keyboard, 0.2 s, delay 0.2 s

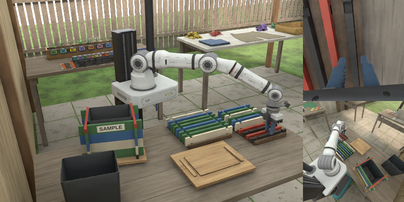R 617 824 1374, 0 100 0, 38 0 -92, 24. Base. Camera 880, -1 41 91, 100 3 0

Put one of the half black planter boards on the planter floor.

> f2
